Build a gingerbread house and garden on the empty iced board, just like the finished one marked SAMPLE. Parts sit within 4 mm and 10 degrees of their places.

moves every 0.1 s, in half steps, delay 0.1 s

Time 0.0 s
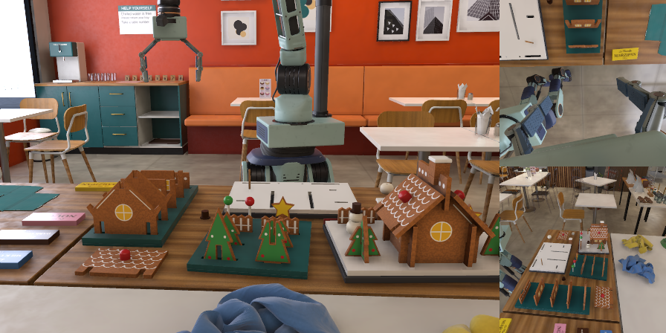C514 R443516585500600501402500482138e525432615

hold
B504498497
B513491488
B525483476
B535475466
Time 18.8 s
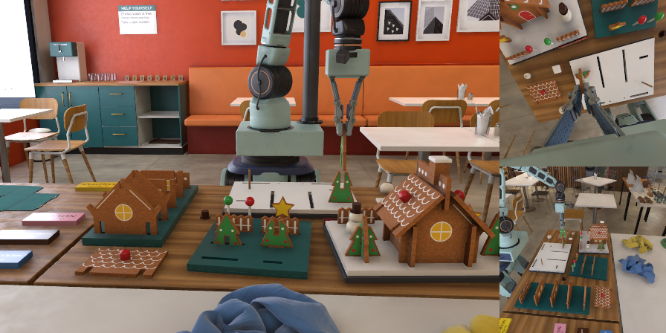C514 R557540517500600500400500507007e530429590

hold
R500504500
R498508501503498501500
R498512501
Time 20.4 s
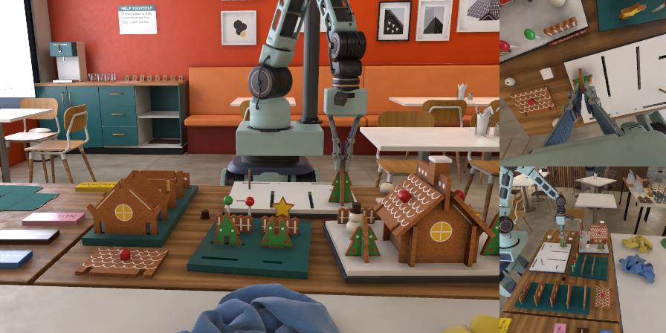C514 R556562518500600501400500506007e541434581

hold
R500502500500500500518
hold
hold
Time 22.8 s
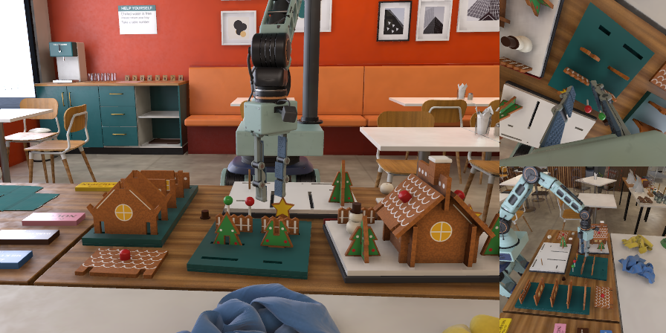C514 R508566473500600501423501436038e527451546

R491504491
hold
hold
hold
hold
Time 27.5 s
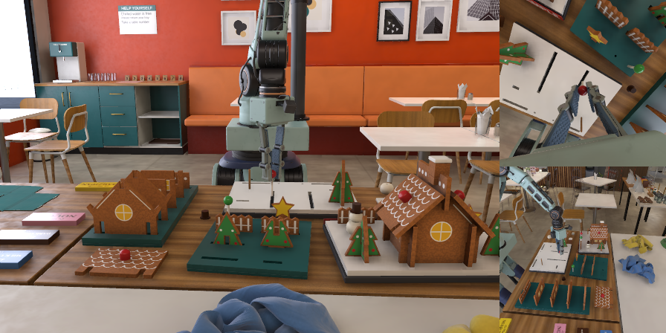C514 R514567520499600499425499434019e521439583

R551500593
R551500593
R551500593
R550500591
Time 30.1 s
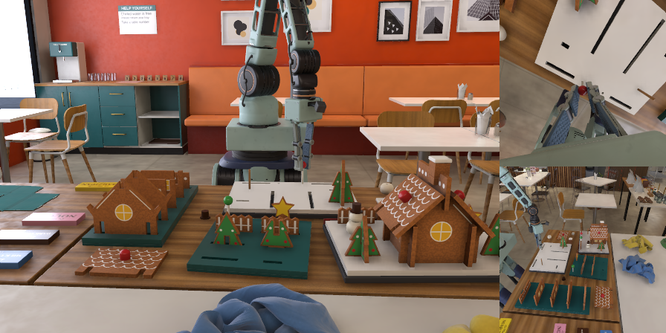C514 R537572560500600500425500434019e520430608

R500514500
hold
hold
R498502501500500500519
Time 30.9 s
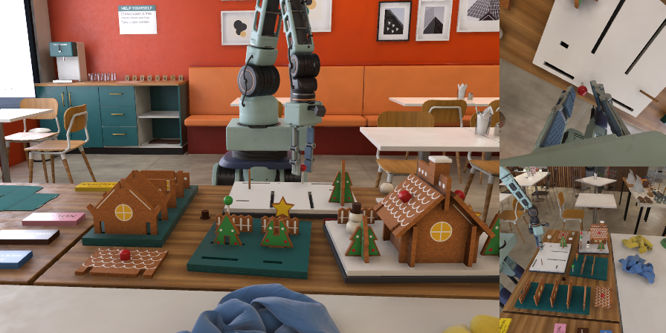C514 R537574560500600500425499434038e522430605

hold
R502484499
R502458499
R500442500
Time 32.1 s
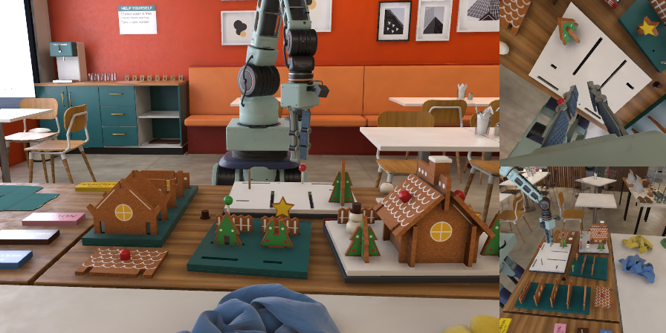C514 R531560533500600501438501421025e523433598

R474510393498480501500
R475510395498480501500
R477508394497480499500
R474508393497480499500
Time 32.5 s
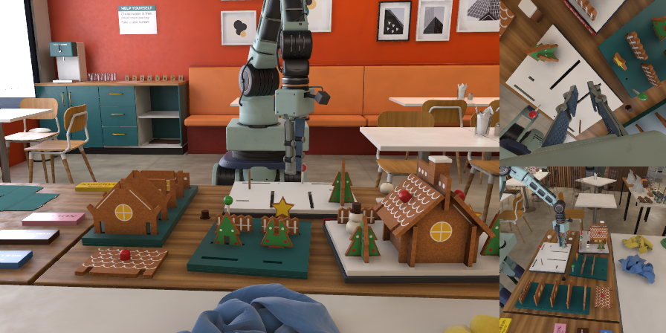C514 R525562509500600501451501413025e526441580

R475508395497480499500
R475508395497480499500
R475508395497480499500e492560431
R477510394497480499500
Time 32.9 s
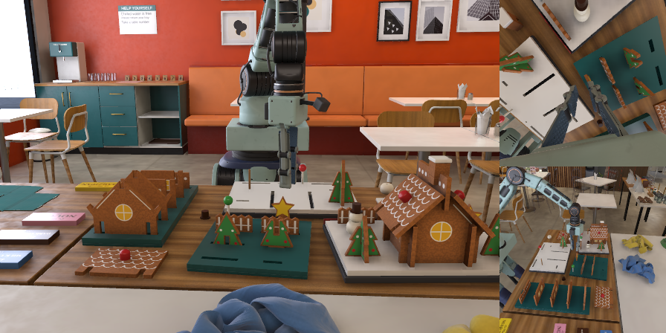C514 R519564486500600501466501406025e524454563

R477510394497480499500
R476508397497480499500
R477508403497482499500
R483510423496486500500
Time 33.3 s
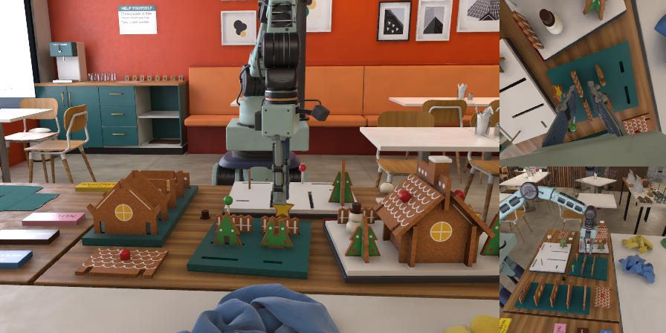C514 R514566464501600501480501402025e518473548

R487512450496490500500
R495510473
R499506489498498501500
hold
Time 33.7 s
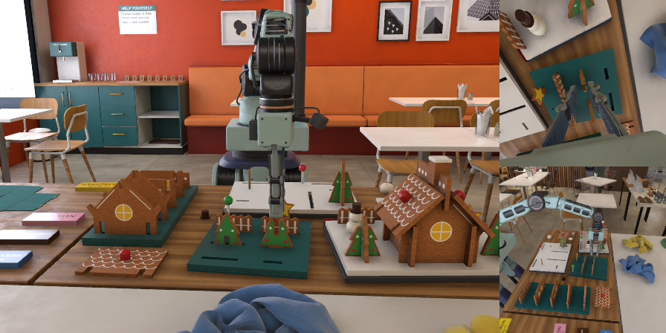C514 R512568457500600500485500401025e515483543

hold
R501514497
R501530497
R499540498500502500500
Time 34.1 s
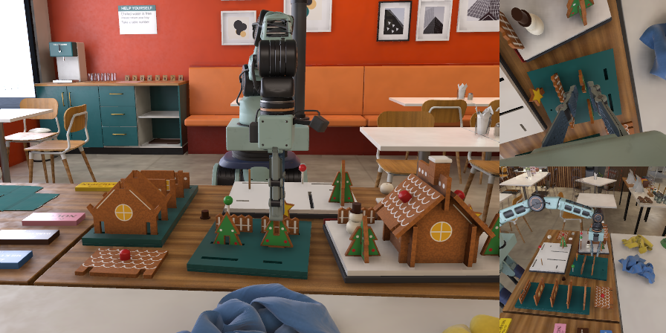C514 R512571456500600500485500401025e516484542

R498538501
R500530500
R500522500
R500512500
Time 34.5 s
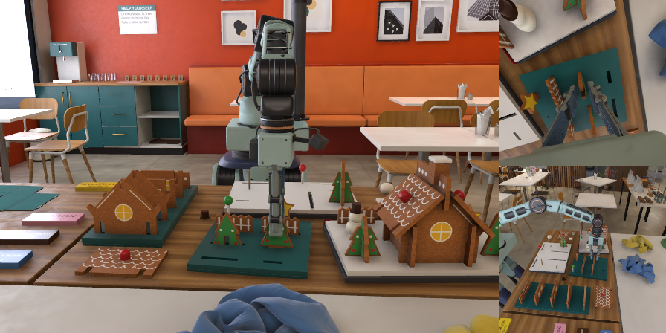C514 R512578456500600500484500401025e516486541

hold
hold
R500498500498500501475
hold
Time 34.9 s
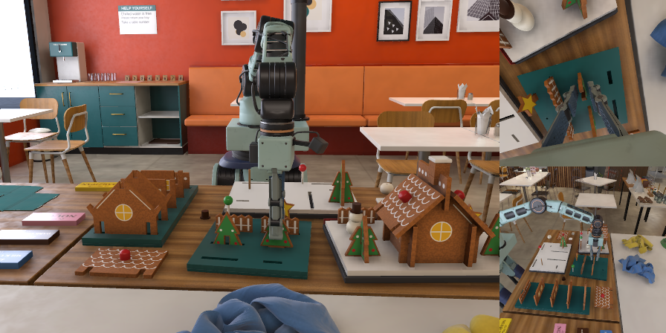C514 R512579456500600499484499401025e516486542

hold
hold
hold
hold
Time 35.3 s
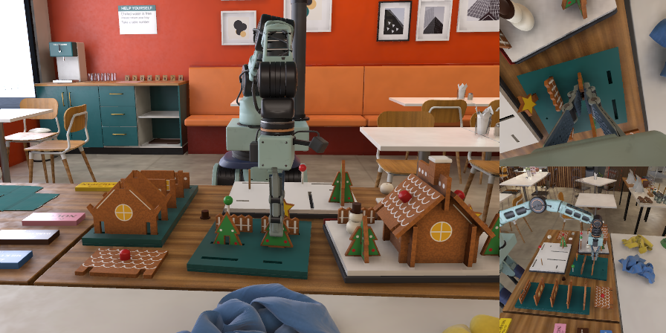C514 R512578456499600499484499401007e516485542

R500498500
R500482500
R499464503
R494452519
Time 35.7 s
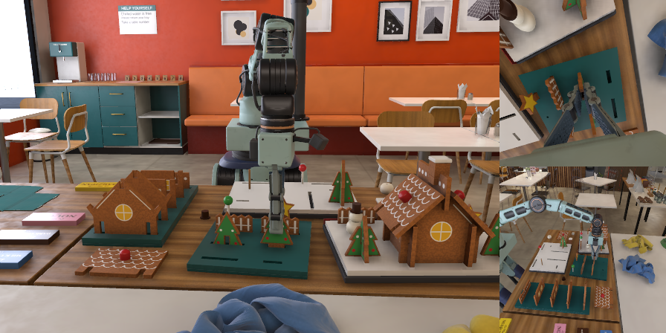C514 R512576456499600499484499401007e516485542

R490450540503498501500
R483450561503496501500e507416546
R478454578e506408558
R478464589502496499500e499410564
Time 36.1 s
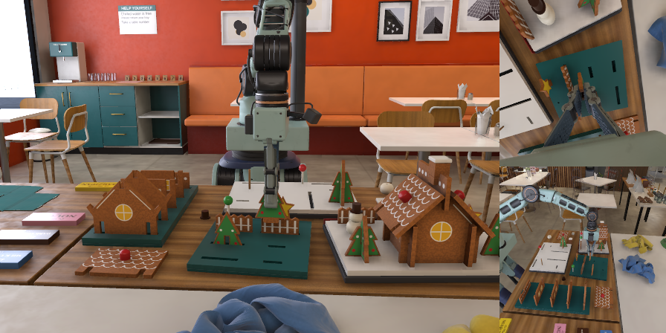C514 R509564469499600499486499401007e517465552

R475478593e494422565
R474490594503496501500e492432561
R475498593503496501500e490444558
R475510593503496501500e490454553
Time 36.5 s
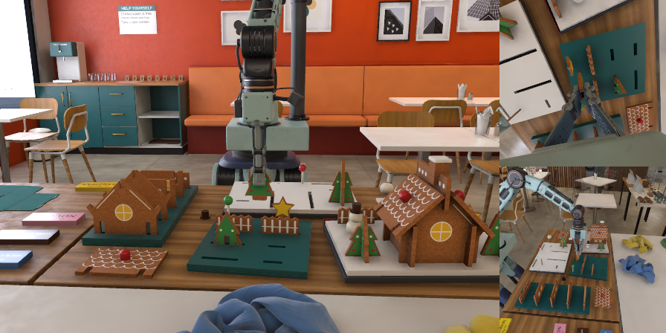C514 R503561490500600499489499401007e515449567

R475522593502496499500e490462549
R475526593502496499500
R475526589
R477524583503498501500
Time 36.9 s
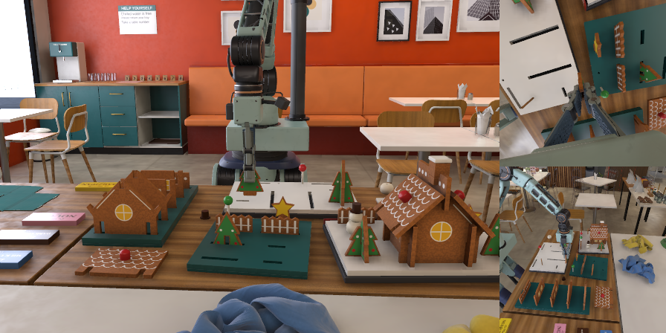C514 R498566510500600499492499400007e512441577

R481522570503496501500
R489522547
R493520524
R496512509
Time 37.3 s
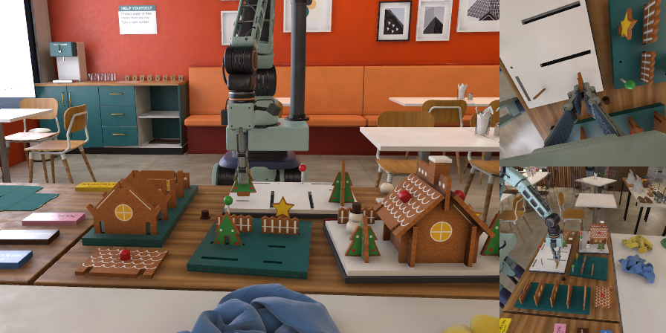C514 R495571521500600500494500400007e510439581

hold
hold
hold
R499504503498500501500
R498508505
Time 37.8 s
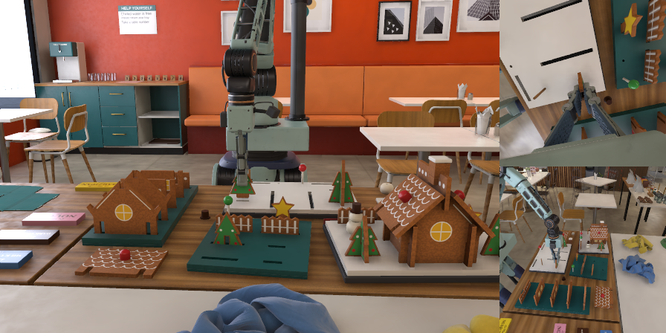C514 R495572522500600500494500400007e510439581

R500508504498500501500
R501508502
R500508500
R500510500
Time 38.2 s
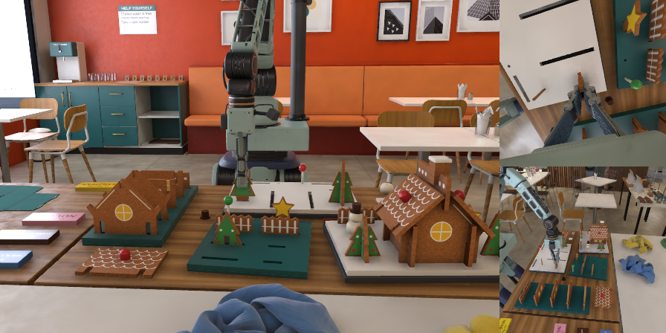C514 R495573522499600499494499400007e510439581

R500514500
R500518500
hold
hold
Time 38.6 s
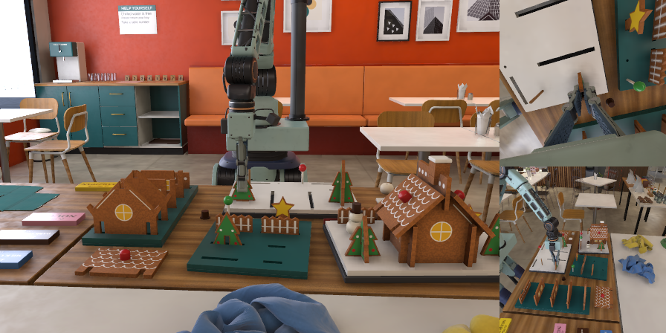C514 R495576522500600499494499400007e510440579

R500504500500500500518
hold
hold
hold
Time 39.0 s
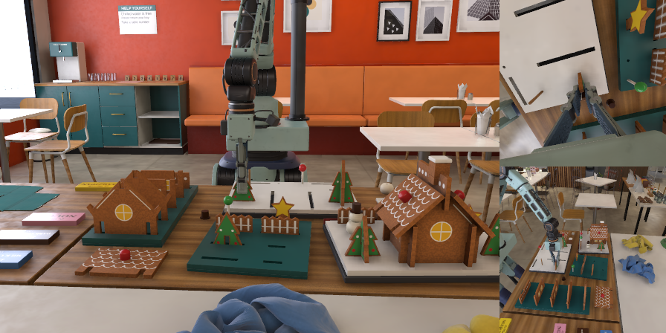C514 R495577522500600499494499400022e510441578

R500494500
R500476500
R500456500
R500446500
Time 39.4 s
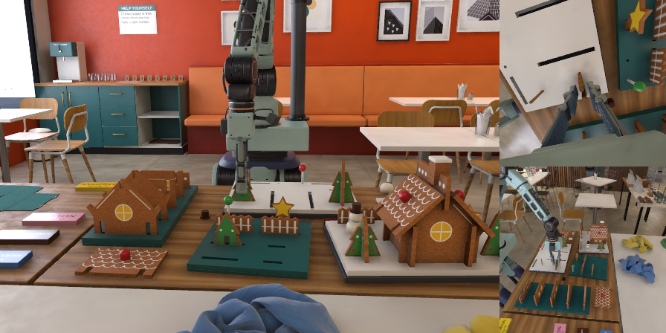C514 R495573522500600499494499400025e510438582

R500448496
R497460470500502500500
R494476439
R489492417502504499500e506530444
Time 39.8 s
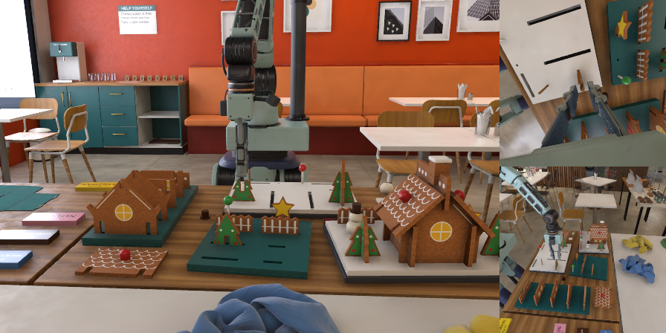C514 R494563518499600499493499400025e510438583

R488500406
R491502403500504500500
R490502401
R490502401498504501500
